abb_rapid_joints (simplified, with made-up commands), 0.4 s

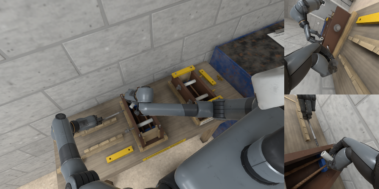R joints 28 11 -50 89 -2 -68 31, 585 30 147, 14 -16 -98, 90 44 5, 16, tips 17 28 124, 25 60 125, 6 60 125, -14 42 56. L joints 35 38 -21 51 103 -78 -127, 622 272 96, 40 -33 -85, 31 93 -21, 17, tips 18 -28 123, 25 -61 124, 6 -60 124, -14 -43 56. Torso joints 825. Base. Camera 99 185 931, 52 -23 -82, -53 -84 -10
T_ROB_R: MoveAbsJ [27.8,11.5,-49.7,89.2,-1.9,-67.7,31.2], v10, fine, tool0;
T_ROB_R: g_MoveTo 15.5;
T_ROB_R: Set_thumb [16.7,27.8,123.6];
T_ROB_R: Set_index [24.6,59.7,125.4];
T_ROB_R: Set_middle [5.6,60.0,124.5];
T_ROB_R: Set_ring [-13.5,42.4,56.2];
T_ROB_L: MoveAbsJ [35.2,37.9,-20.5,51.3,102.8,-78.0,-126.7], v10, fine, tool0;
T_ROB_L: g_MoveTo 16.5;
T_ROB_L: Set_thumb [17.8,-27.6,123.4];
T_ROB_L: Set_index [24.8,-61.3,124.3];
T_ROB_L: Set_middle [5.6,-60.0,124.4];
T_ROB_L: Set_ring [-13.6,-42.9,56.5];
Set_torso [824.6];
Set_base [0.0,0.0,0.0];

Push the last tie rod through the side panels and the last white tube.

T_ROB_R: MoveAbsJ [30.1,12.5,-53.7,86.7,-3.3,-68.4,37.8], v40, fine, tool0;
T_ROB_R: g_MoveTo 0.7;
T_ROB_R: Set_thumb [20.1,58.9,111.7];
T_ROB_R: Set_index [22.6,39.9,117.4];
T_ROB_R: Set_middle [5.6,46.6,118.2];
T_ROB_R: Set_ring [-13.4,42.4,56.1];
T_ROB_L: MoveAbsJ [35.1,37.7,-20.4,51.4,103.1,-78.2,-126.6], v20, fine, tool0;
T_ROB_L: g_MoveTo 1.5;
T_ROB_L: Set_thumb [21.9,-56.9,112.3];
T_ROB_L: Set_index [23.8,-45.8,118.4];
T_ROB_L: Set_middle [5.6,-43.6,115.8];
T_ROB_L: Set_ring [-13.5,-43.0,56.5];
